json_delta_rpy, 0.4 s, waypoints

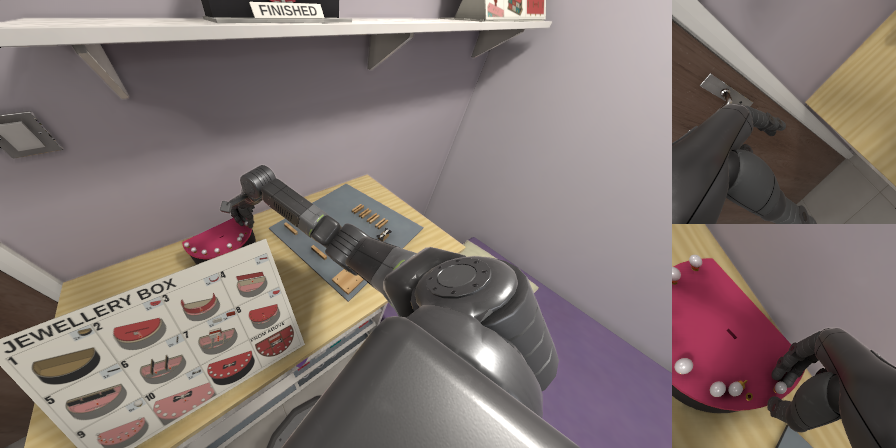R 647 -263 93, -1 0 -100, 98 18 -1, 17, tips 15 31 124, 24 63 125, 6 63 125, -10 40 65, -22 40 58. L 658 378 281, -1 0 -100, -89 45 1, 96, tips 15 13 123, 23 -104 125, 6 -106 126, -10 -40 66, -21 -39 59. Base. Head -47 43. Camera 63 -60 629, 47 -54 -70, -73 -68 2

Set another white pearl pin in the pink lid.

{"right": {"position": {"x": -2.7, "y": 3.4, "z": 26.4}, "rotation": {"roll": -3.6, "pitch": -0.8, "yaw": 5.4}, "thumb": {"thumb_x": 0.1, "thumb_y": -0.1, "thumb_z": 0.0}, "index": {"index_x": 0.1, "index_y": -0.2, "index_z": 0.0}, "middle": {"middle_x": 0.0, "middle_y": -0.1, "middle_z": 0.0}, "ring": {"ring_x": 0.0, "ring_y": -0.2, "ring_z": -0.1}, "little": {"little_x": 1.0, "little_y": -0.9, "little_z": 1.3}}, "left": {"position": {"x": 0.0, "y": 0.2, "z": -0.3}, "thumb": {"thumb_x": 0.1, "thumb_y": 0.0, "thumb_z": 0.0}, "index": {"index_x": 0.0, "index_y": -1.5, "index_z": 0.0}, "middle": {"middle_x": 0.0, "middle_y": -0.2, "middle_z": 0.0}, "little": {"little_x": 0.2, "little_y": 0.0, "little_z": -0.1}}, "base": {"forward": -0.2, "left": -0.1, "turn_left": 0.0}}
